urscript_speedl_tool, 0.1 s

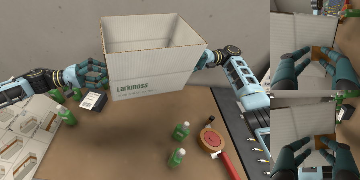R 184 299 407, -98 -1 -21, -1 100 -1, 25, tips 18 -20 130, 19 21 131, -19 19 130, -19 -18 129. L -115 300 342, 98 1 21, -1 100 0, 27, tips 18 22 131, 19 -21 131, -19 -20 131, -19 20 130. Base. Head 0 49. Camera 646, 0 76 65, 100 0 0

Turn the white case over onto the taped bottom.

speedl(in_tool([-0.014, -0.007, 0.008, 0.00, 0.00, 0.00]), a=5) # right
rq_move(196) # right
set_thumb([0.000, 0.000, 0.000]) # right
set_index([0.000, 0.000, 0.000]) # right
set_middle([0.000, 0.000, 0.000]) # right
set_ring([0.000, 0.000, 0.000]) # right
speedl(in_tool([0.013, -0.005, -0.007, 0.00, 0.00, 0.00]), a=5) # left
rq_move(197) # left
set_thumb([0.000, 0.000, 0.000]) # left
set_index([0.000, 0.000, 0.000]) # left
set_middle([0.000, 0.000, 0.000]) # left
set_ring([0.000, 0.000, 0.000]) # left
set_base([-0.005, 0.002, 0.00])
set_head([0.00, 0.00])
